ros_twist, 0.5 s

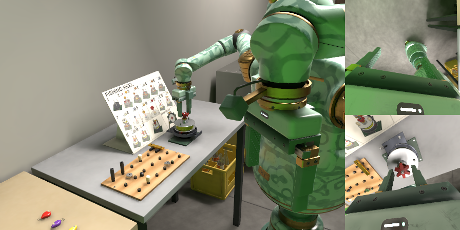R 219 -560 131, 1 0 -100, -89 -45 0, 47. L 390 372 401, 0 0 -100, 0 -100 0, 110. Base. Camera 639 707 670, -25 -89 -38, -96 29 -4

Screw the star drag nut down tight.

right_twist: {linear: {x: 0.000, y: -0.001, z: -0.002}, angular: {x: -0.03, y: 0.00, z: 2.01}}
right_gripper: {position: 0.047}
left_twist: {linear: {x: 0.000, y: 0.000, z: 0.000}, angular: {x: 0.00, y: 0.00, z: 0.00}}
left_gripper: {position: 0.110}
cmd_vel: {linear: {x: 0.000, y: 0.000}, angular: {z: 0.000}}
